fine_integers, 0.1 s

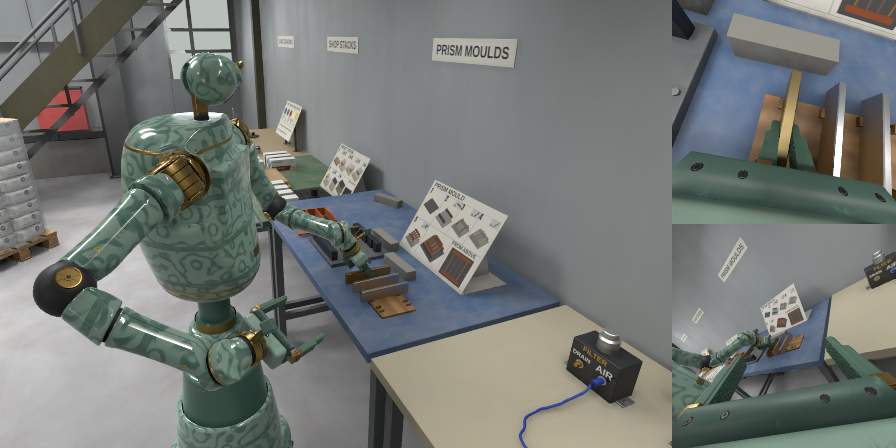R 313 -350 239, 60 80 -7, 72 -58 -39, 110. L 482 235 31, 50 23 -83, 42 -91 1, 14. Base. Camera 432 -1158 807, -4 92 -39, 100 5 0
31332,-34995,23948,-17666,-4728,-13512,11000,48243,23468,3116,-28295,-6273,-8561,1387,0,0,0

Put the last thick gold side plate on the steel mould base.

31331,-34986,23953,-17666,-4728,-13512,11000,48255,23449,4956,-28302,-6327,-8560,0,3,-3,0
